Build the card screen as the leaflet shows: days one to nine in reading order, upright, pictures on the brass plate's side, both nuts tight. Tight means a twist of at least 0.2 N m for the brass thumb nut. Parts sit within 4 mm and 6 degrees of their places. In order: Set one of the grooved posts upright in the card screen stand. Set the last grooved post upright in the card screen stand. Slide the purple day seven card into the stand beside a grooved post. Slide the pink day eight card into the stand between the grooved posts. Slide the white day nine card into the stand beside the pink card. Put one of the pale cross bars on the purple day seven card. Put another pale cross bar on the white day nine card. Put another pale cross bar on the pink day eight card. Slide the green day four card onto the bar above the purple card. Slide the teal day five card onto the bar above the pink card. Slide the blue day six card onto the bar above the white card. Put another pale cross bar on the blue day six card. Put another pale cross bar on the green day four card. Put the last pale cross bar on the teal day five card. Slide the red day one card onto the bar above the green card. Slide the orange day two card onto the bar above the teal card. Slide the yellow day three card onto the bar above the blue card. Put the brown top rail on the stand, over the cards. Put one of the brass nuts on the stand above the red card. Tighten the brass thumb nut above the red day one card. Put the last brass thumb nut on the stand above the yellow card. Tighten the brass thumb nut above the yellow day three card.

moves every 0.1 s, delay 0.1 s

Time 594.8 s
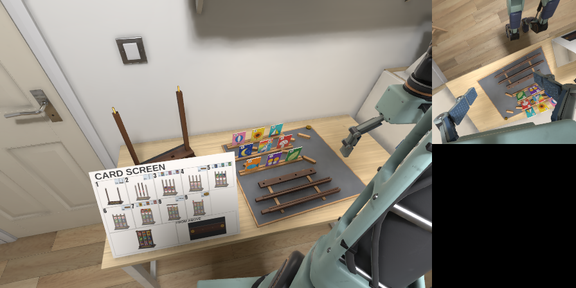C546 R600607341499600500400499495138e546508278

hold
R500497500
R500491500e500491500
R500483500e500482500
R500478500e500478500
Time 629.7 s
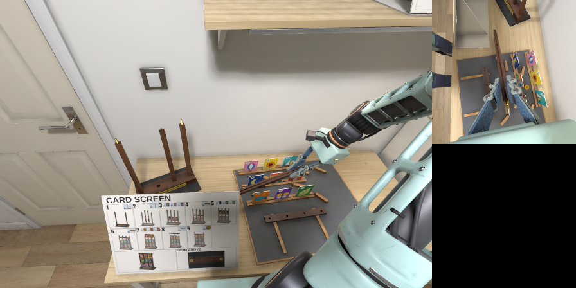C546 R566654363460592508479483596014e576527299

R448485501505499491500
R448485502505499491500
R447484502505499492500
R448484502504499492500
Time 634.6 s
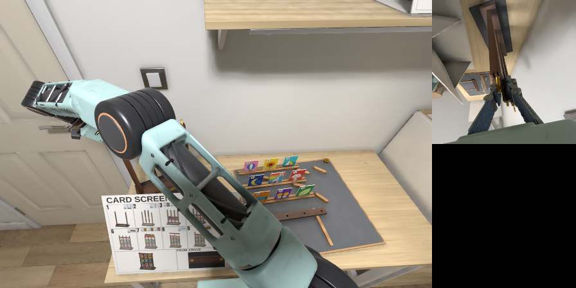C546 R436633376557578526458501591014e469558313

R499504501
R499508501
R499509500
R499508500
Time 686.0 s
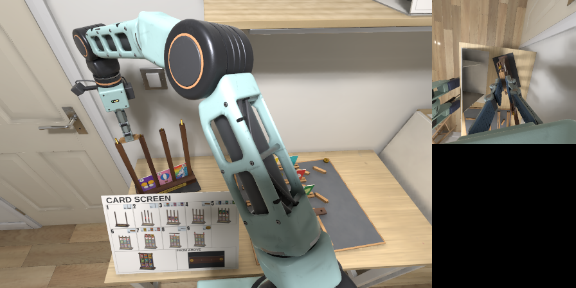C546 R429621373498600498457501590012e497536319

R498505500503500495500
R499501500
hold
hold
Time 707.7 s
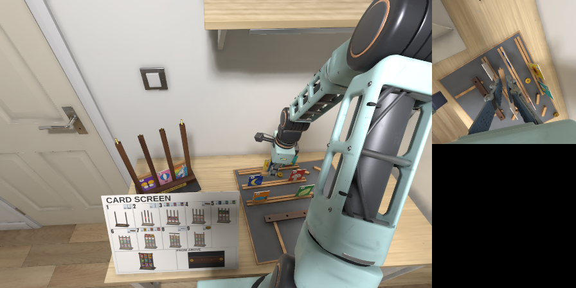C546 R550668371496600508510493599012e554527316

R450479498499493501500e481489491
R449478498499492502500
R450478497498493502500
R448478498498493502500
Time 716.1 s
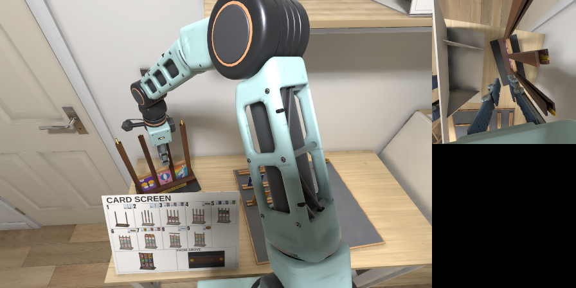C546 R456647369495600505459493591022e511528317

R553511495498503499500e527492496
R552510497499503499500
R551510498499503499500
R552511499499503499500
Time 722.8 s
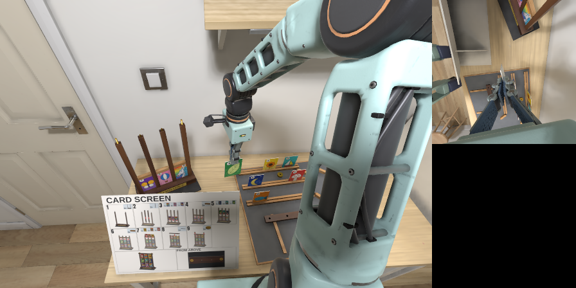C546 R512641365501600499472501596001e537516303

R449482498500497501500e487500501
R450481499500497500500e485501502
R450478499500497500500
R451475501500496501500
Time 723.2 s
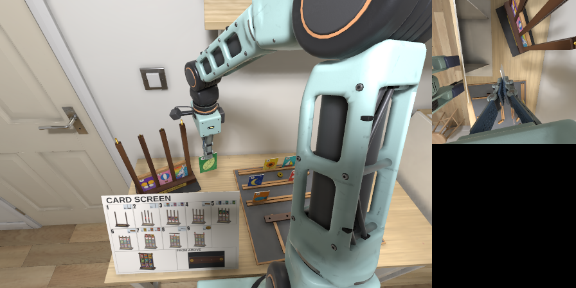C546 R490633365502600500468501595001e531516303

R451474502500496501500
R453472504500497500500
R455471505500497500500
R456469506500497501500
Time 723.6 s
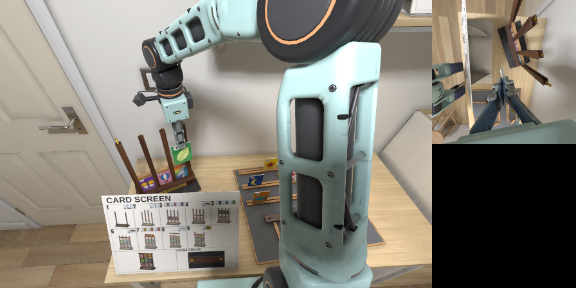C546 R470621366502600500463501593001e523517305

R457468507500497501500
R457468508500497500500e481514516
R457470508500497500500
R457472509
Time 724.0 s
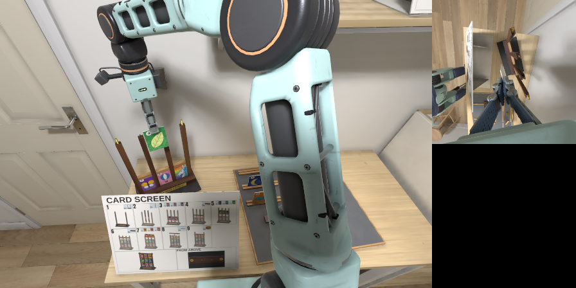C546 R451607369502600500458501591001e515522310

R458476509500499501500
R464482507
R471487506
R480491505
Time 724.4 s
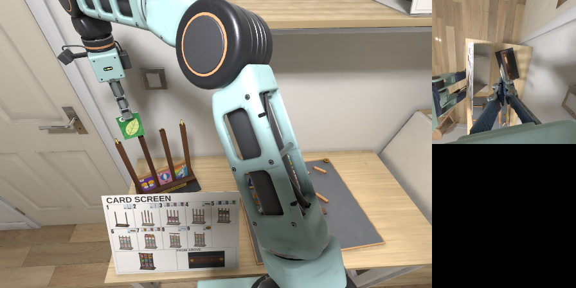C546 R434597372501600499457501590001e502531316

R486495504
hold
R498500501
hold
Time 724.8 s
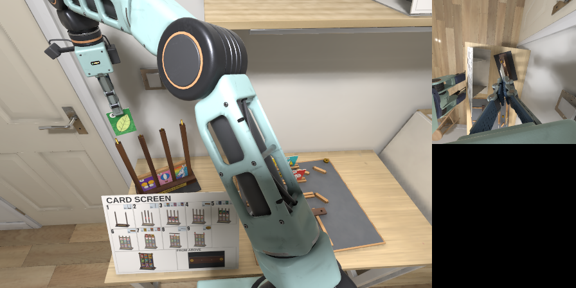C546 R428595373501600500457501590001e495536318

R500500500
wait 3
R499504500500500499500
R499508500
R499511500
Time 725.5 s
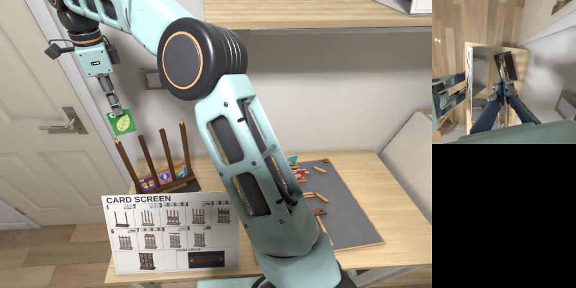C546 R428596373501600500457501590001e495536318

R501512500
R501512500
R500513500
R499513500
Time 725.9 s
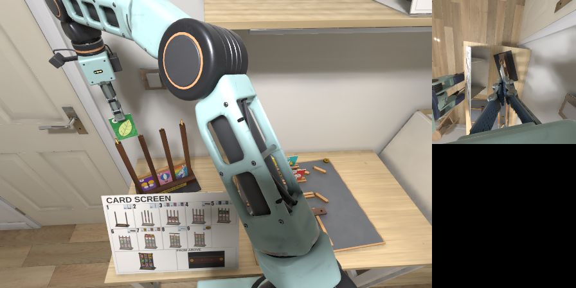C546 R428601373502600500457501590001e496536318

R500513500
R500508500
hold
hold
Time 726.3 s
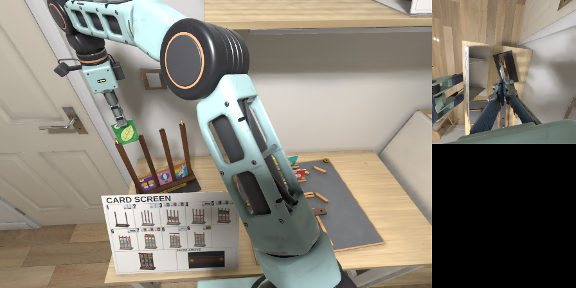C546 R428606373502600500457501590001e496536319

R500511500
R500524500
R500533500
R500534500e504505507
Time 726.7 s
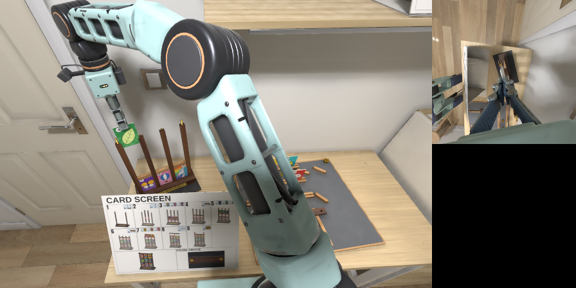C546 R428611373502600500457501590001e496537319

R500535500
R500536500
R500536499
R500536500
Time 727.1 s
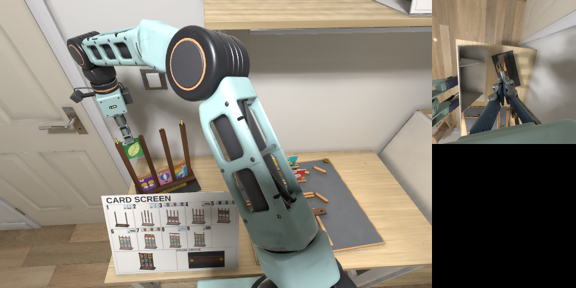C546 R428629373502600499457501590001e496540323

R500536500
R500536500
R500532500
R500527499e499510507
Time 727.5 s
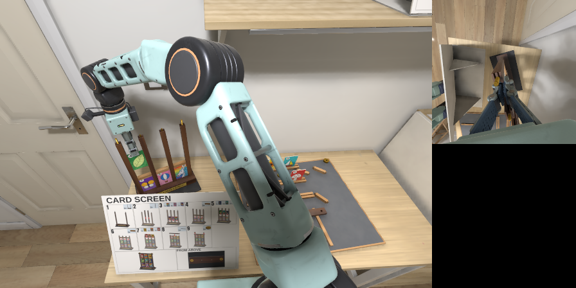C546 R429645373502600499457501590001e494545326

R500519499
R500512500
R500506500
hold
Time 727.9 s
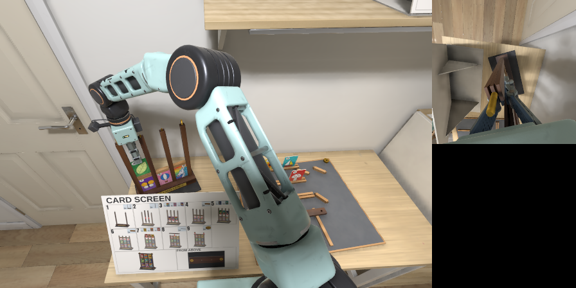C546 R429652373501600500457501590001e494547327

hold
hold
R500499500500500500516
hold
R500500500
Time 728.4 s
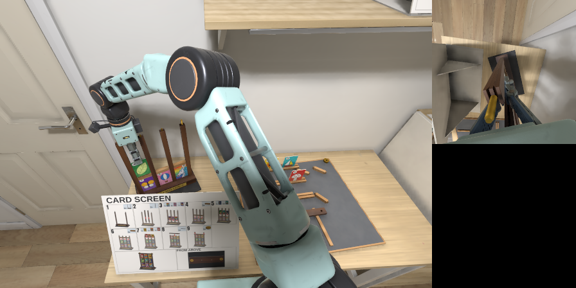C546 R429652373502600500457501590002e494547327

hold
hold
hold
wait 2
R501488497
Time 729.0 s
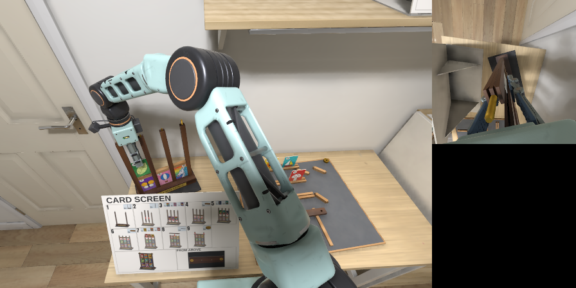C546 R429652373502600500457501590022e494548327

R504478493
R514479479
R525488467
R539496473
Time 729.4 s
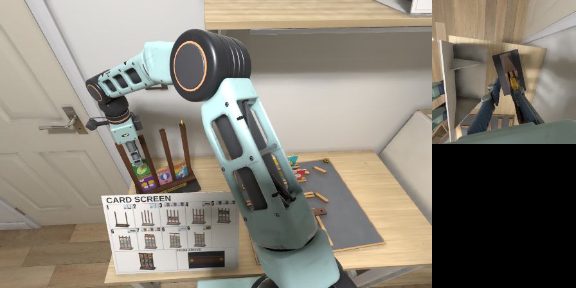C546 R435645365501600500457500590022e500536321

R548503487e532477490
R553508502e532485497
R553510510e528490500
R552511513499501499500e526494501
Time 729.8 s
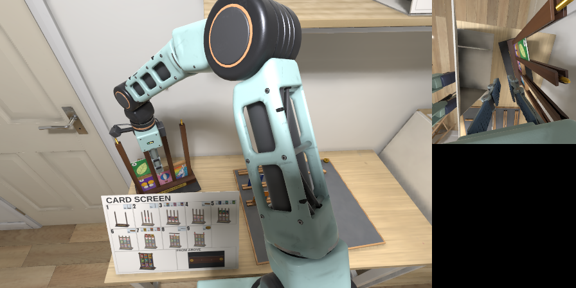C546 R456647363501600500457500590022e513528318

R551511515500502499500e525497502
R551512516500503500500
R551511517500504500500
R550511517500504500500
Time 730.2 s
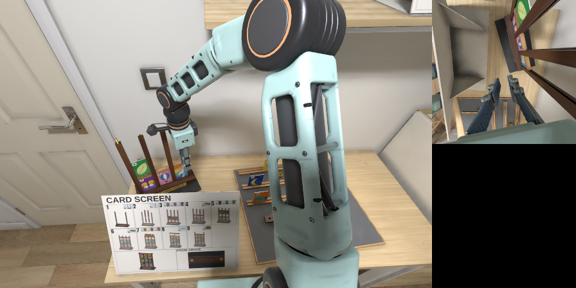C546 R476651369501600500461500592022e522527319

R551511517500503499500
R551511517500503499500
R551511517500504500500e525506506
R551511517500504500500e527507507
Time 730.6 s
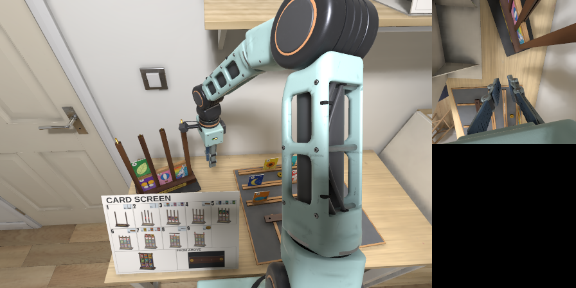C546 R500657377501600500466501594022e534528321

R551511518500503500500
R549511518500503500500
R550511518500504499500
R551510518500504499500
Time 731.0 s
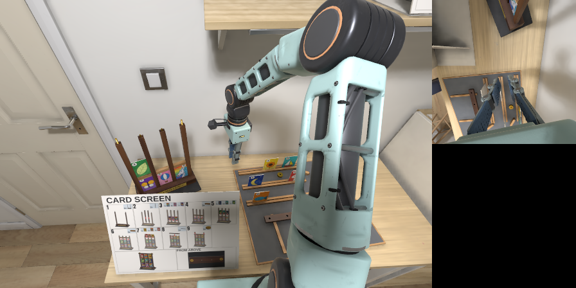C546 R520661384500600499470501595022e543532324

R550510517501504500500e526513506
R551511517501504500500
R551511517500503500500
R551511517500503500500
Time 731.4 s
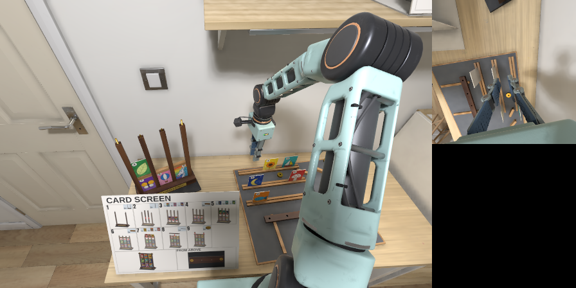C546 R541666392500600499476501597022e553537327

R551511517501504499500
R550511517501504499500e523521505
R550511517500503500500
R548510517500503500500
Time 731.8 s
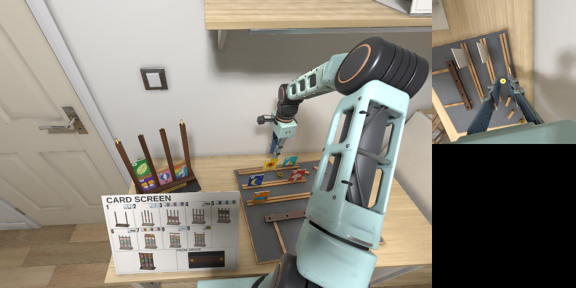C546 R564670399500600499481501598022e563546330

R546509516501503499500
R538508513501503499500
R531507510
R521505507
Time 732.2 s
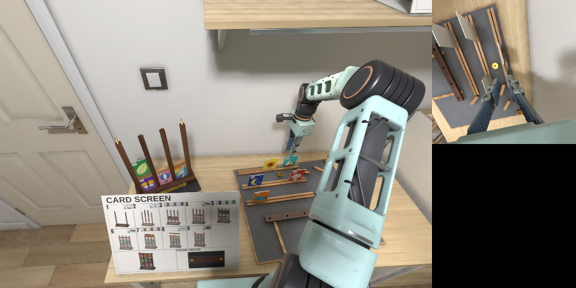C546 R582674405500600499485501599022e571556332

R513503504
R507501502
hold
hold
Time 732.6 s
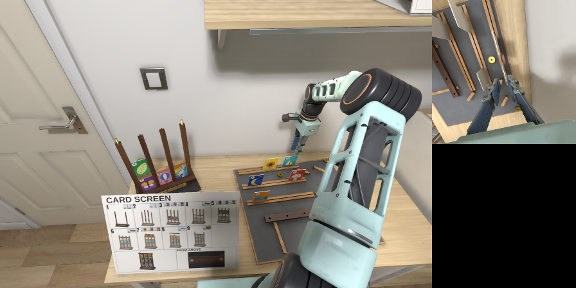C546 R587675407500600499485501599022e573561333

hold
hold
R500509501
R500518502
R500522502
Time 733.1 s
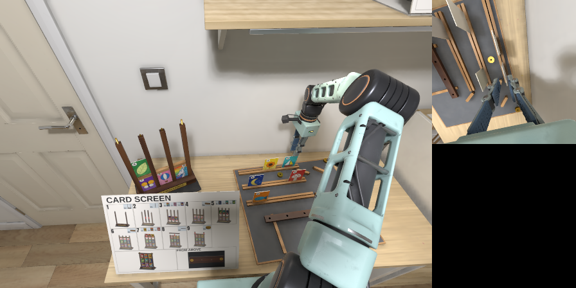C546 R587678407501600499485501599022e573561334

R500519501501500500500
R500515500
R500511500
hold
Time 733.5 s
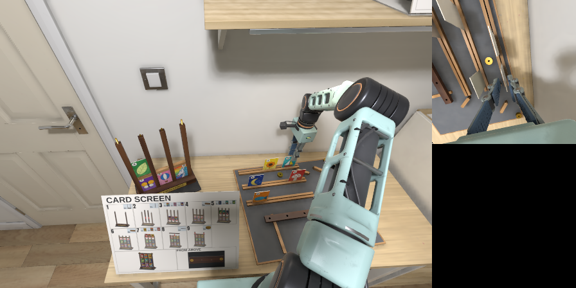C546 R587686408500600500485500599022e574566335

hold
hold
R500500500
R500500500500500500478
hold
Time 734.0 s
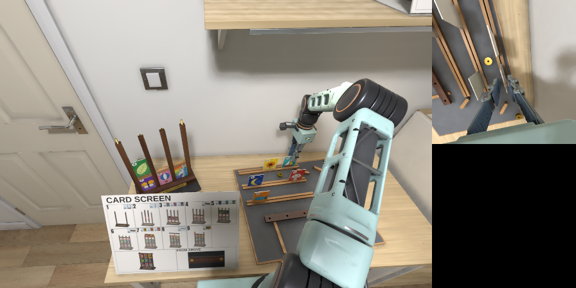C546 R587686408501600500485500599022e574567336

hold
hold
hold
hold
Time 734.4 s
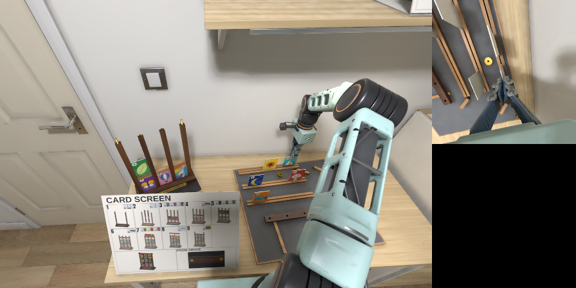C546 R587686408501600500485500599001e574567336

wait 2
R500487500e503493496
R498473498
R490464489500499500500
R479463480499498501500
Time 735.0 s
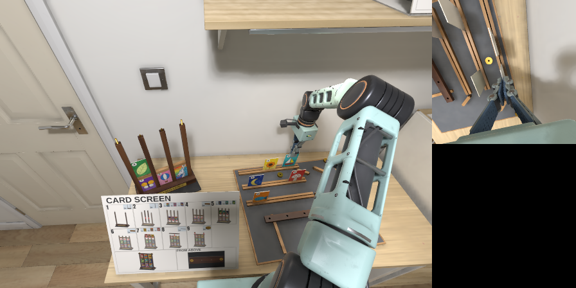C546 R586681407501600500485500599001e574563334

R467468475499497500500
R459474474499497500500
R453479475499497500500e482467485
R452481478499497501500
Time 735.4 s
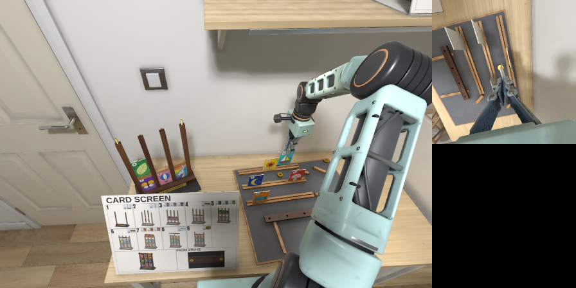C546 R571666396501600501481499598001e567542325

R450482479499497501500
R450483480499497501500
R450484480499497500500
R450483480499497500500
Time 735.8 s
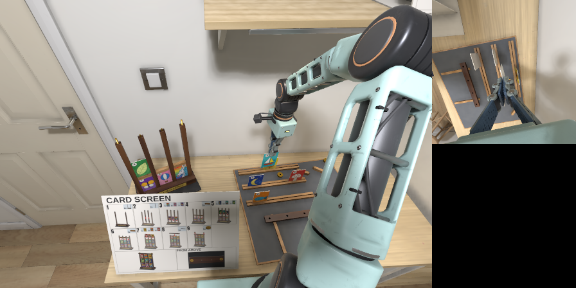C546 R553659388501600501477499597001e559533320

R450483481499497501500e480484489
R450482481499497501500e482486488
R451482482499497500500e480487489
R450482482499497500500
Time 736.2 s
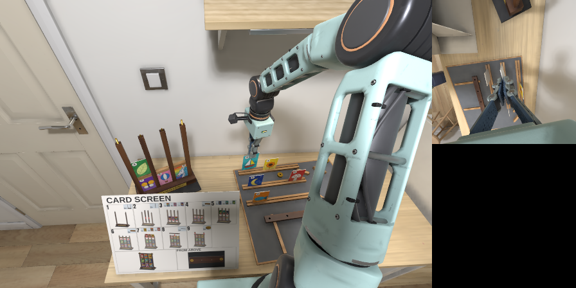C546 R531651380501600500472500596001e549525314

R450482482499497500500
R450481482499497501500
R450479483500497501500
R452478484500497500500
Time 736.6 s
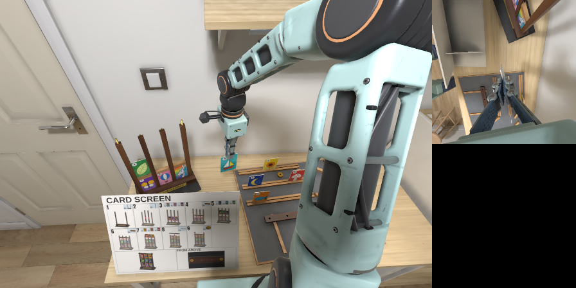C546 R509643372501600500468501595001e539520309

R452476486499497500500e485495493
R451474490499497501500e487498496
R453471495500497501500e487499498
R455468499500497500500
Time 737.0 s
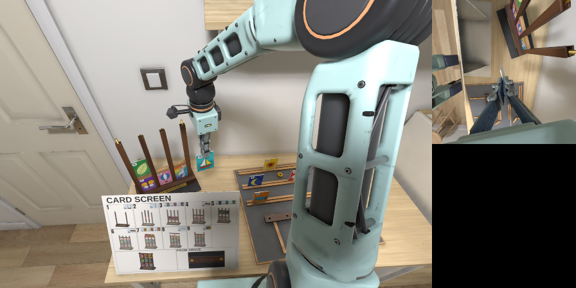C546 R488633366501600500464501593001e532517305

R458465504499497500500
R459464509499497501500
R462462514500497501500
R464462516500497500500
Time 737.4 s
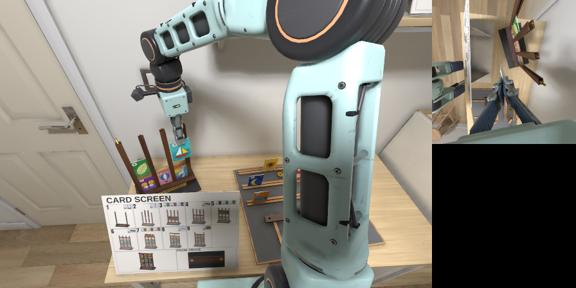C546 R469617367501600499460501591001e525518307

R466466518
R466470520
R470477519
R475485517
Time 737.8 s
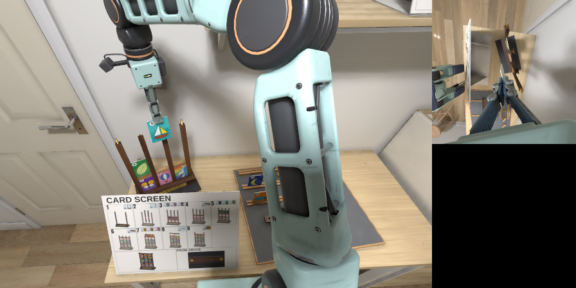C546 R454602375501600499457502590001e515525314

R482494515
R488499511
R495501506
hold
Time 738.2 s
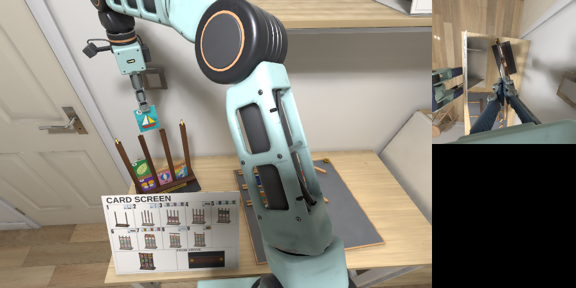C546 R445598381501600499457502590001e507532320

hold
hold
hold
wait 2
R500504500
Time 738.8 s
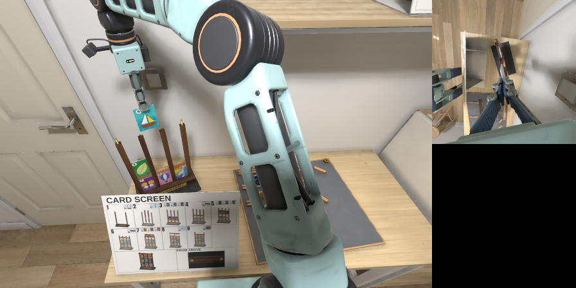C546 R445598381501600499457501590001e507532320

R500509500
R501512500
R501513500e505501503
R500513500e504502503
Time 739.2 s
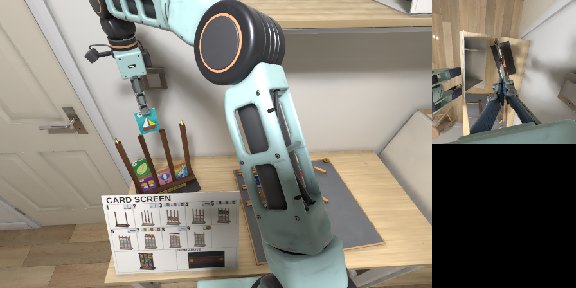C546 R445603381501600499457501590001e508532321

R499513499e502501502
R499508500e501501501
hold
hold
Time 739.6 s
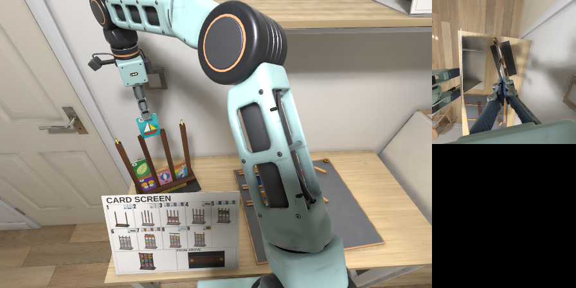C546 R445606381501600499457501590001e508533322

hold
R500511500
R500524500
R501533500
R500535500
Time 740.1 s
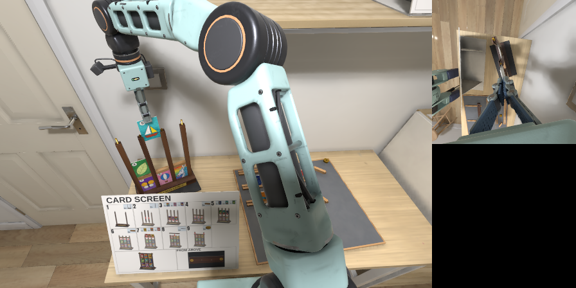C546 R445611381501600499457501590001e508534322

R500535500
R500536500
R500536500
R500536500e500510509
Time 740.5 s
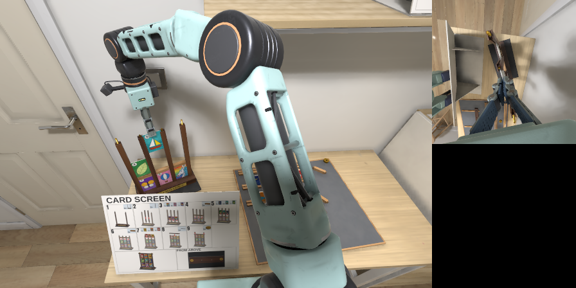C546 R445627381501600499457501590001e508536325

R500535500e500511509
R500536500e499512509
R500533499
R500527500501500500500
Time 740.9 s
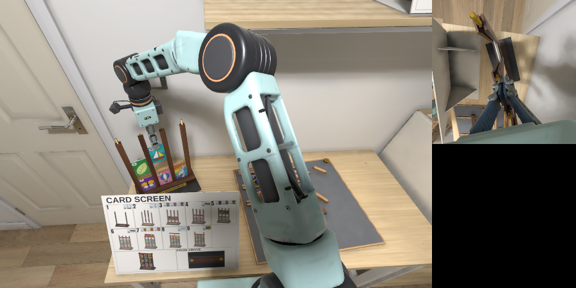C546 R445642381501600499457501590001e507541329

R500520500
R500512500
R500505500
hold
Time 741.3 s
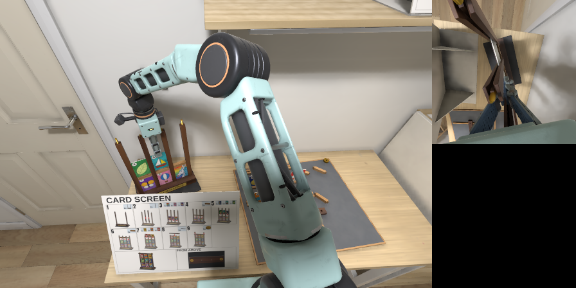C546 R445652381501600500457501590001e506544331

hold
R500500500500500500516
hold
hold
